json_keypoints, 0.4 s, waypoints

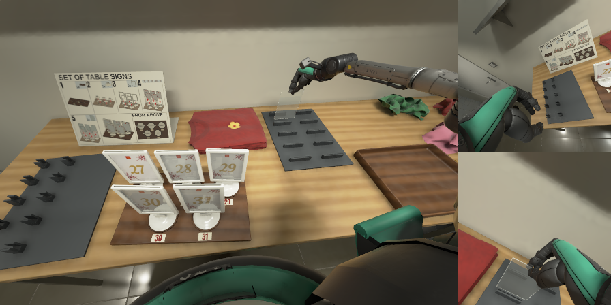R 639 -479 196, 23 13 -96, 96 -20 21, 0, tips 15 42 123, 24 50 125, 6 51 125, -10 41 58, -21 40 52. L 243 472 452, -2 0 -100, -98 -21 2, 22, tips 15 -28 124, 24 -65 125, 6 -65 125, -10 -40 66, -21 -39 60. Base. Head -17 48. Camera 88 -23 560, 62 -19 -76, -29 -96 1
{"right": {"points": [610.8, -495.0, 311.8, 629.4, -477.1, 194.2, 648.5, -481.2, 198.3], "thumb": [15.1, 41.8, 123.4], "index": [23.5, 50.4, 125.5], "middle": [6.5, 50.5, 125.3], "ring": [-9.7, 40.9, 57.5], "little": [-21.2, 39.9, 52.3]}, "left": {"points": [245.1, 472.0, 572.0, 222.6, 467.8, 452.4, 263.5, 476.4, 451.7], "thumb": [14.7, -28.4, 124.5], "index": [24.0, -65.4, 125.3], "middle": [6.3, -65.1, 125.3], "ring": [-10.0, -40.1, 66.0], "little": [-21.3, -39.1, 59.5]}, "base": [0.0, 0.0, 0.000], "head": [-0.292, 0.838]}

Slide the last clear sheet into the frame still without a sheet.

{"right": {"points": [610.8, -495.4, 326.6, 629.1, -477.4, 209.0, 648.3, -481.4, 213.0], "thumb": [22.0, 82.2, 96.7], "index": [16.8, 26.7, 112.5], "middle": [3.4, 27.7, 110.0], "ring": [-10.6, 42.6, 55.9], "little": [-21.5, 41.7, 50.6]}, "left": {"points": [245.0, 472.1, 572.0, 222.3, 467.8, 452.4, 263.4, 476.5, 451.7], "thumb": [14.8, -28.2, 124.5], "index": [24.2, -65.5, 125.5], "middle": [6.2, -65.1, 125.2], "ring": [-10.1, -40.7, 65.4], "little": [-21.1, -39.2, 59.6]}, "base": [-0.1, 0.0, 0.000]}
